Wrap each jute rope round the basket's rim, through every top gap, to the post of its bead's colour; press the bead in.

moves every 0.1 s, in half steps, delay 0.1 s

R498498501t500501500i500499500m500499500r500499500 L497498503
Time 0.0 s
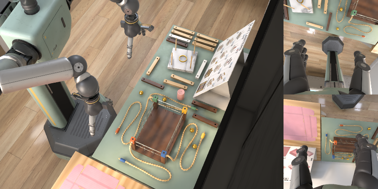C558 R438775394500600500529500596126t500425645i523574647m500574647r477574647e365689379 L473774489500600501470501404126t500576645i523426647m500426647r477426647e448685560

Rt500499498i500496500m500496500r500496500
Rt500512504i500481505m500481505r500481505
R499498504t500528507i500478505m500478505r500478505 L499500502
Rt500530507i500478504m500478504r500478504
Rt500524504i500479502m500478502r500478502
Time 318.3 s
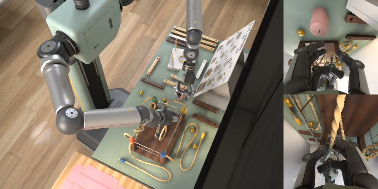C558 R513832421538581544410522538003t500488646i523501642m500509646r477479597e418739372 L530837453484582446590490457026t500523645i523476646m500479647r477522598e544742560

hold
hold
hold
R500498500 L498498499
L498498499
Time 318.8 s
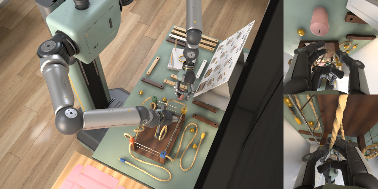C558 R513832421539581544410522538003t500488646i523501642m500509646r477479597e418739372 L530837453484582446590490458026t500523645i523476646m500479647r477522598e544742560

R498498499
hold
R498500499
hold
hold
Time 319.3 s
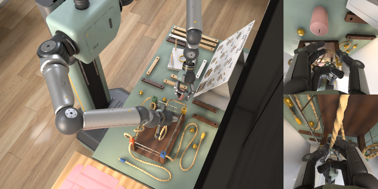C558 R513832421539581544410522538003t500488646i523501642m500509646r477479597e418739372 L530837453484582446590490458026t500523645i523476646m500479647r477522598e544742560

hold
R499496504 L493524496498488499500
R500496508 L488548491496478499500
R501498511 L484548483496478499500
R503498511 L482532474499484498500
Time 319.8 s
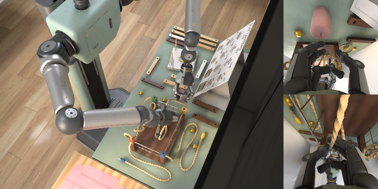C558 R513832422539581544410522538003t500488646i523501642m500509646r477479597e418739372 L529843452488582444593489465026t500523645i523476646m500479647r477522598e544746559

R506502516 L480514468
R508510523502500499500 L478498465e503500459
R512520532 L479484471e501492465
R513526535505500497500 L482476476e501488473
R511522536505500497500 L485472479e501488480
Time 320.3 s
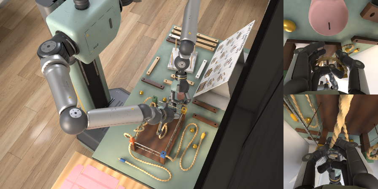C558 R516834427539580545410522539003t500488646i523501642m500509646r477479597e422742374 L524846444493582443595488472026t500523645i523476646m500479647r477522598e545749550

R504518530505500497500 L488476482e498490479
R500508516 L493486488
hold
hold
hold
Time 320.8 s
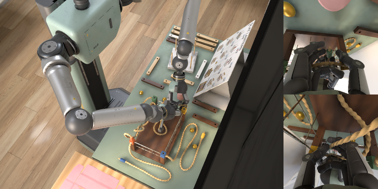C558 R518838433541578548411522539003t500488646i523501642m500509646r477479597e424746375 L522841440493582442595488472026t500522645i523476646m500479647r477522598e545747546

hold
hold
L496496501512510495500
L492492500521518491500
L492492498516514494500
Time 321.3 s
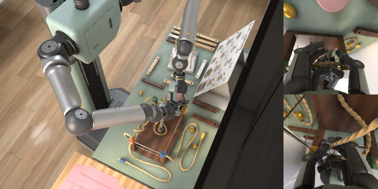C558 R518838433541578548411522539003t500488646i523501642m500509646r477479597e424746375 L522841440493584447593487467026t500522645i523476646m500479647r477522598e544743542

R498498499
hold
hold
Lt500495500m500503500
L498498499t500494500m500507500
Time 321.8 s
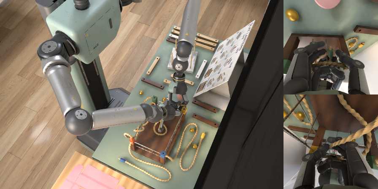C558 R518838433541578548411522539003t500488646i523501642m500509646r477479597e424746375 L521841440492587451592487463026t500522645i523476646m500479647r477522598e544742540

hold
Lm500507499
Lm500508499
Lt500499500m500508498
Lt500498499m500508498
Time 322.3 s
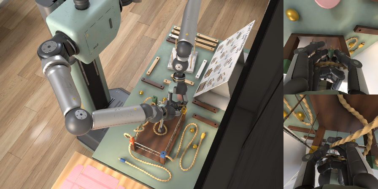C558 R518838433541578548411522539003t500488646i523501642m500509646r477479597e424746375 L521840440492587451592487463013t500517645i523476646m500487647r477522598e544742540

Lt500496499m500508497
Lt500495498
Lt500493498
Lt500492497
hold
